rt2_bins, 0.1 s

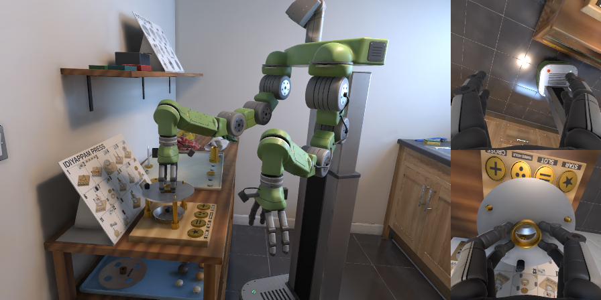R 601 100 997, 1 0 -100, 17 99 0, 40, tips 18 -28 147, 18 29 147, -18 29 147, -18 -28 147. L 357 392 953, 0 0 -100, 0 -100 0, 126, tips 18 74 147, 18 -74 147, -18 -74 147, -18 74 147. Base. Camera 672 1018 1378, -27 -93 -26, -96 27 4

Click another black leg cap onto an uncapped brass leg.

0 128 128 128 128 128 128 194 128 134 126 128 124 126 128 121 127 128 135 127 128 128 128 128 128 128 0 128 128 128 128 128 128 128 128 128 128 128 128 128 128 128
